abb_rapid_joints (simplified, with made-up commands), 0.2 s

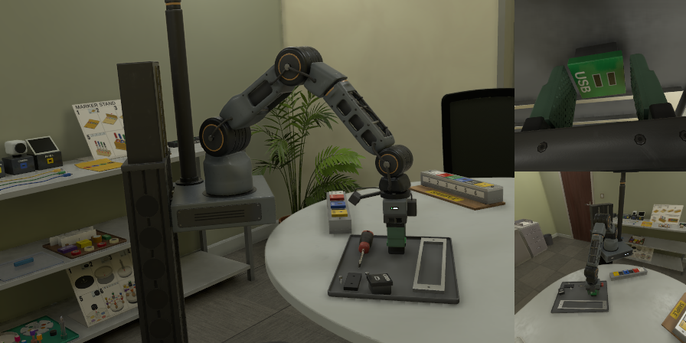R joints 41 48 91 0 40 -19, 443 -332 40, 1 -1 -100, 38 93 0, 53. Torso joints 463. Base. Camera 11 -1572 483, 8 98 -20, 99 -10 -7
MoveAbsJ [41.0,48.1,91.2,0.3,39.9,-19.0], v10, fine, tool0;
g_MoveTo 53.2;
Set_torso [463.2];
Set_base [0.0,0.0,0.0];

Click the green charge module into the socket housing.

g_MoveTo 13.2;
